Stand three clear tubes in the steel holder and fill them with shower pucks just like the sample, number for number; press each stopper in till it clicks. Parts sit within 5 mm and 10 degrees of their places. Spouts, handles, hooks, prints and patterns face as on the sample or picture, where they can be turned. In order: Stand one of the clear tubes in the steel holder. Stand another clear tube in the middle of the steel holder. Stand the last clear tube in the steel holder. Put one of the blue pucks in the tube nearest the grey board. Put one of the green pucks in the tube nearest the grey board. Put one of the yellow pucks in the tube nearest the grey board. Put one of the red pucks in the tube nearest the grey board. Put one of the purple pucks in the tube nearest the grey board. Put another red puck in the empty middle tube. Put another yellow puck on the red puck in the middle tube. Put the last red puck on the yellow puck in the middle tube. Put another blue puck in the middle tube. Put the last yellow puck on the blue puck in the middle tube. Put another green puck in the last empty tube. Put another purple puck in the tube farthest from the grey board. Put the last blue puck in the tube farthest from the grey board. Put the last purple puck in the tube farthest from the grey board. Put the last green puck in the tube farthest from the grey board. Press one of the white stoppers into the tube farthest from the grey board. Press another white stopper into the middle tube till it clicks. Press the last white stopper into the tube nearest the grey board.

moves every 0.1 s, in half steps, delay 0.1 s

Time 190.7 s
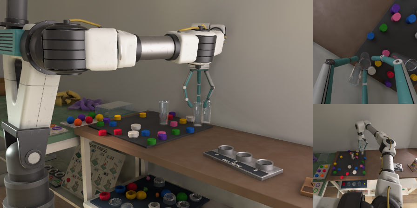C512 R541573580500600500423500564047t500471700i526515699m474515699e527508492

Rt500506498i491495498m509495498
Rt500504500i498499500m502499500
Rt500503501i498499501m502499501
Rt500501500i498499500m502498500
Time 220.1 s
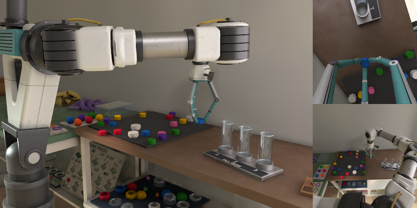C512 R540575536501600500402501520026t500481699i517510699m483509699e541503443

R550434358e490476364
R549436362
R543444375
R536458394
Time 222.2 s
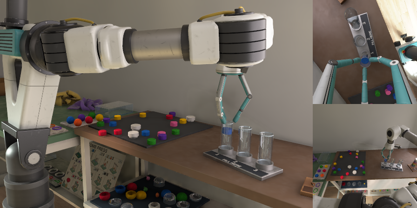C512 R555566499500600500402500520032t500478699i520511700m480511699e537502413

R479474526
R460484553m499501500
R440502580
R422524604e519504587
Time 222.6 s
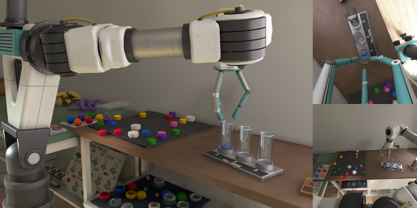C512 R552563503500600500402500520041t500473699i524513700m477513699e538501416

R411540621e518504606
R405548630
R402552631
R402552631
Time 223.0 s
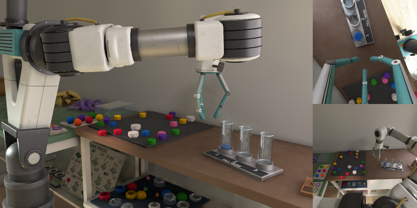C512 R539569521500600499402501520041t500473699i524513700m477513699e541501433

R403552629
R411552620
R422548603502502501500
R442546574
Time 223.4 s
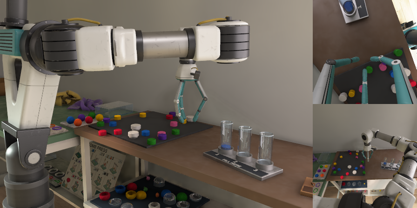C512 R524578542500600499402501520041t500473699i524513700m477513699e540505455

R463540545
R481528520
hold
hold
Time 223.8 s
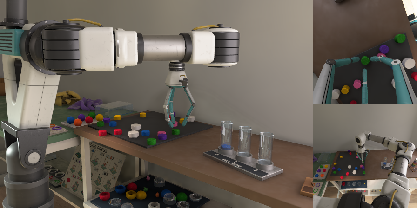C512 R517585552500600499402500521041t500473699i524513700m477513699e538508466

hold
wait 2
R496508500500498500500
R494518500e500504500
R494528500
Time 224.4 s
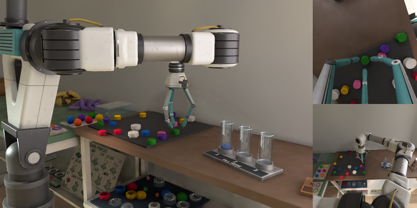C512 R516586552500600500402500521041t500473699i524513700m477513699e538509466

R496528500t500502500i497499500m502499500
R497522501t500507500i495497500m507496500
R498514499t500510500i495497500m504498500
Rt500504500i495497500m504498500
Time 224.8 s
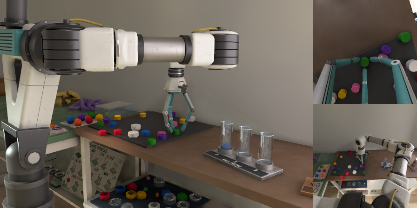C512 R516590552500600500402500520035t500476699i521512700m479512699e538510466

Rt500499500i499499500m501500500
Rt500502499i494496498m506496498
Ri494497498m506497498
R498492499t500504499
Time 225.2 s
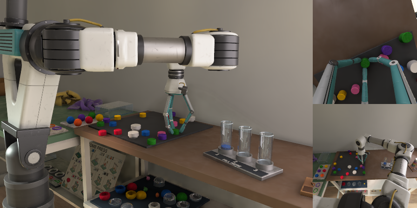C512 R516591552500600500402500520028t500480699i518510700m482510699e538510466

R499482497
R508464486
R522448468
R544436438
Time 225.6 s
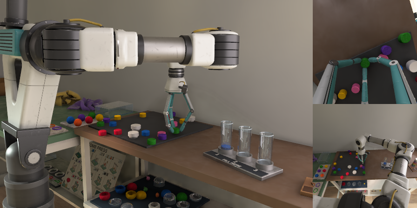C512 R517588551500600500402500520027t500481699i518510699m482510699e539509464

R562430410
R578428391i494497498m506497498
R585430379
R589432374
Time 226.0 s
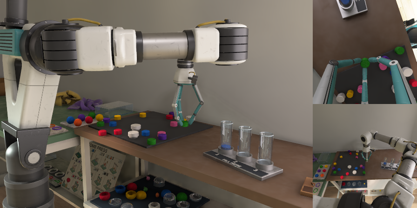C512 R526579539500600500402500520027t500481699i518510699m482510699e541505451

R589432374t500504499
R587434373e488478374
R586436377m507497498
R577446389i493497498
